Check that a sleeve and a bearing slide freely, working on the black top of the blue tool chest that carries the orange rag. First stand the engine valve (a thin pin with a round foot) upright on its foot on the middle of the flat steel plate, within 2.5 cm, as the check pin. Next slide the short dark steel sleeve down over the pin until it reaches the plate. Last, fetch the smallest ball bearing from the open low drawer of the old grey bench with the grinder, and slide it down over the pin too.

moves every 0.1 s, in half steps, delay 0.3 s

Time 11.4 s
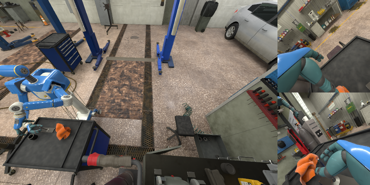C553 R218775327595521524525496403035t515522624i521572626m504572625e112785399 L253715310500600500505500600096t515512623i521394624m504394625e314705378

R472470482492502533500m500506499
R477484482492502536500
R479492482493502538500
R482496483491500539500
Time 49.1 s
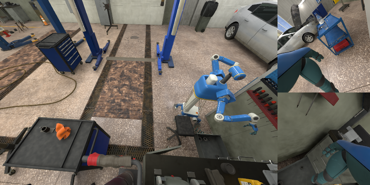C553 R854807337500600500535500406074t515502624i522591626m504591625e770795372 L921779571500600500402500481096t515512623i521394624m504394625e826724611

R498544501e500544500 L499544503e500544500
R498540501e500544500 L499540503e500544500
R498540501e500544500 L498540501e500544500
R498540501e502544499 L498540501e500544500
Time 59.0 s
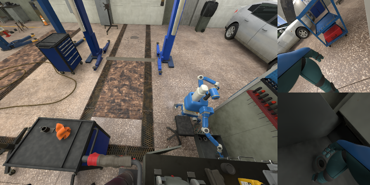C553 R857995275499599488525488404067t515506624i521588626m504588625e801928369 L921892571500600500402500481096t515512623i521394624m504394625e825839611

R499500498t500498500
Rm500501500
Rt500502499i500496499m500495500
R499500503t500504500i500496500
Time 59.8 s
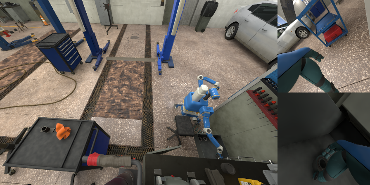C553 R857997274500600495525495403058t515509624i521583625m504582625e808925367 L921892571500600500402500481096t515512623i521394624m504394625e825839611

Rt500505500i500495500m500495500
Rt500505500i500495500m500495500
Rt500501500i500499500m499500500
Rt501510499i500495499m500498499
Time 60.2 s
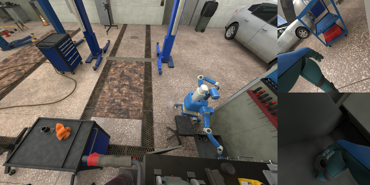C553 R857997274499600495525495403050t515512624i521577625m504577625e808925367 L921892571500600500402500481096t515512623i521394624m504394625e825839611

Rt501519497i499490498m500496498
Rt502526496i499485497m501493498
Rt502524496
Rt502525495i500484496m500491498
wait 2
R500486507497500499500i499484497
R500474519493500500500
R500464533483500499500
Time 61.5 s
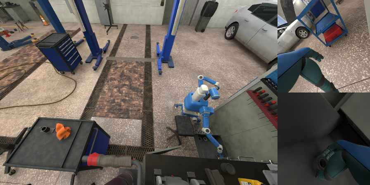C553 R857994277499599490524490404045t515515624i521574625m504574625e800925368 L921892571500600500402500481096t515512623i521394624m504394625e825839611

R502390534507500500500e462446488
R501378513509498499500e477434482
R500378507509498499500e482434483
R497378511509498499500e484438486
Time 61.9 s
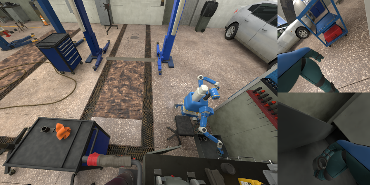C553 R857982290500599483524484404045t515515624i521574625m504574625e785921369 L921892571500600500402500481096t515512623i521394624m504394625e826839611

R496382519507500500500e485446491
R496384531507498500500e481450496
R494386539506498501500e477456500
R491390550506496501500e479470504
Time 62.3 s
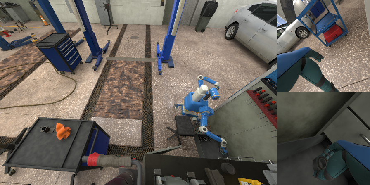C553 R857959292500599489525489404045t515515624i521574625m504574625e780908366 L921892571500600500402500481096t515512623i521394624m504394625e826839611

R489394559
R490400563504496500500
R489402566
R489400566503496501500
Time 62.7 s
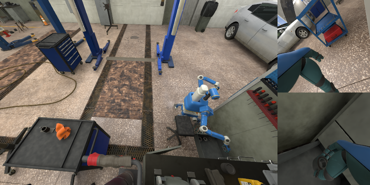C553 R856937299500600493527493404045t515515624i521574625m504574625e776900366 L921892571500600500402500481096t515512623i521394624m504394625e825839611

R489398568503496501500
R489400566503496501500
R489402566504496500500
R489402566504496500500
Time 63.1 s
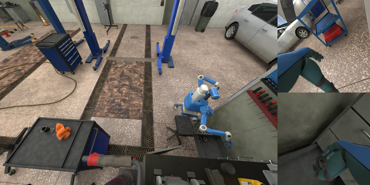C553 R854918312500600494529495404045t515515624i521574625m504574625e772896368 L921892571500600500402500481096t515512623i521394624m504394625e826838611

R489400566503496501500e509466492
R489400566503496501500e510450494 Le501508502
R489400566e510438496
R490404563504496500500e514444496
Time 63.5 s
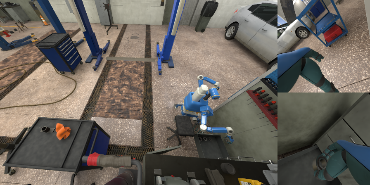C553 R852899325501600497532497405045t515515624i521574625m504574625e773892367 L921892571500600500402500481096t515512623i521394624m504394625e826838611

R491412557t501525495m501492498
R493432545503498501500
R496452531e512474497
R496476517e503484501
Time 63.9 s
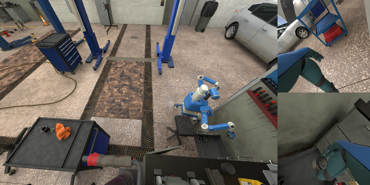C553 R850881338500600498534498406045t515515624i521574625m504574625e775882366 L921891571500600500402500481096t515512623i521394624m504394625e826839611

Re498492501
hold
R500496500
R498496501500498500500
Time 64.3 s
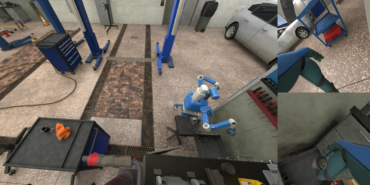C553 R850871345500600499535499406045t514515624i522574625m504575625e778877365 L921892571500600500402500481096t515512623i521394624m504394625e826839611

hold
hold
hold
R501494502 L498496501
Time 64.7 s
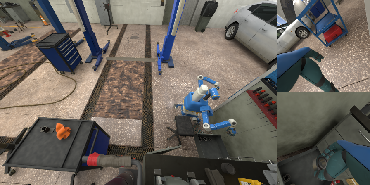C553 R850871345500600499536499407045t514515624i522574625m504575625e778877365 L921892571500600500402500481096t515512623i521394624m504394625e826839611

R501486502e500490500 L498488501e499490498
R499476503e500480500 L498478501e499480498
R498466501e500470500 L499468503e500468500
R498458501e500460500 L498460501e500460500
R498448501e500452500 L500450500e500454500
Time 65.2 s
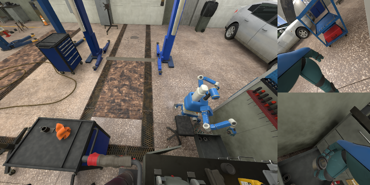C553 R850871345500600499536499407045t514515624i522574625m504575625e778876365 L921891571500600500402500481096t515512623i521394624m504394625e825838611

R498438501e504448500 L500442500e500454500
R498440501e506450499 L499442503e500456500
R499446503e504452500 L499450503e500456500
R499452503e500456500 L498454501e500456500
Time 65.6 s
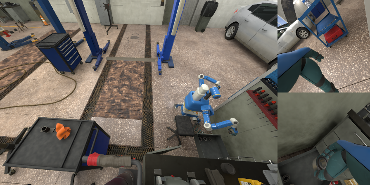C553 R850863345500600499536499407045t514515624i522574625m504575625e778869365 L921883571500600500402500481096t515512623i521394624m504394625e825831611

R499450503e500454500 L498454501e500456500
R498452501e500456500 L498454501e500456500
R498454501e500458500 L499458503e500456500
R498454501e500456500 L499456503e500456500
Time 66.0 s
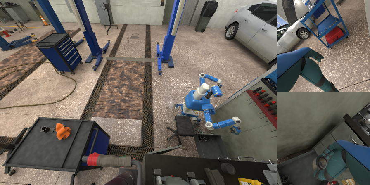C553 R850852345500600499536499407045t514515624i522574625m504575625e778859365 L921873571500600500402500481096t515512623i521394624m504394625e825822611

R499452503e500456500 L498456501e500454500
R499450503e500452500 L498452501e500454500
R499450503e500454500 L498452501e500454500
R498452501e500454500 L499452503e500454500
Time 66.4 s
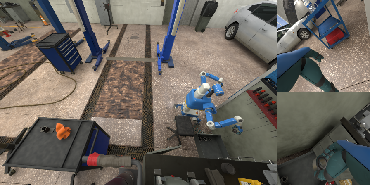C553 R850844345500600499536499407045t514515624i522574625m504575625e778850365 L921865571500600500402500481096t515512623i521394624m504394625e825814611

R498450501e500454500 L499454503e500454500
R498450501e500454500 L498452501e500454500
R499450503e500454500 L498454501e500454500
R499450503e500454500 L498452501e500454500
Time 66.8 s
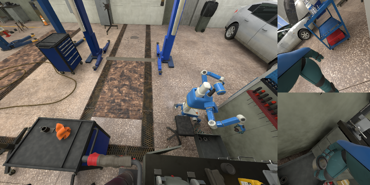C553 R850835345500600499536499407045t514515624i522574625m504575625e778841365 L921855571500600500402500481096t515512623i521394624m504394625e825804611

R499448503e500454500 L499452503e500454500
R498450501e500454500 L499452503e500454500
R497450502e500454500 L498452501e500454500
R497452502t503525495e500456500 L498454501e500454500
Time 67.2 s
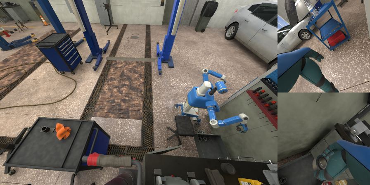C553 R850826345500600499536499407045t514515624i522574625m504575625e778832365 L921846571500600500402500481096t515512623i521394624m504394625e825795611

R499454503e498456501 L498456501e500454500
R499460503e496458500 L499464503e500454500
R498472501e494470501 L499474503e500464500
R498482501e496484500 L499484503e500480500
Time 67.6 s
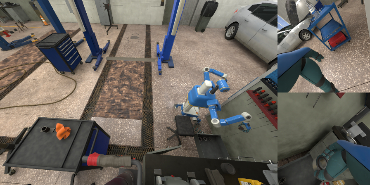C553 R850816345500600499536499407045t514515624i522574625m504575625e778823365 L921837571500600500402500481096t515512623i521394624m504394625e825786611

L498494501
hold
hold
hold
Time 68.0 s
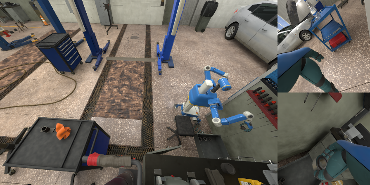C553 R850811345500600499536499407045t515515624i522574626m504575625e777817365 L921832571500600500402500481096t515512623i521394624m504394625e826779611

R498492504 L499494503
R497486502e500490500 L499488503e500490500
R498476501e500480500 L498478501e500480500
R498464501e500468500 L498468501e500468500
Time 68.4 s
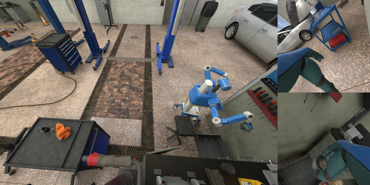C553 R850811345500600499536499407045t515515624i522574626m504575625e777817365 L921832571500600500402500481096t515512623i521394624m504394625e826779611

R499456503e502460499 L497458502e500460500
R499446503e502452499 L498450504e500454500
R499440503e504448500 L499442503e500452500
R497438502e506448499 L499440503e500454500
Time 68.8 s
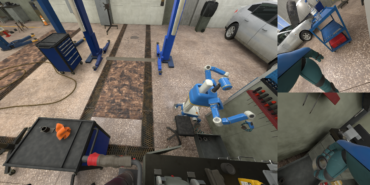C553 R850806345500600499536499407045t515515624i522574626m504575625e778813365 L921827570500600500402500481096t515512623i521394624m504394625e826776611

R497444502e504452500 L498446501e500456500
R499450503e500454500 L498454501e500456500
R499454503e500454500 L498456501e500456500
R499450503e500454500 L499454503e500456500
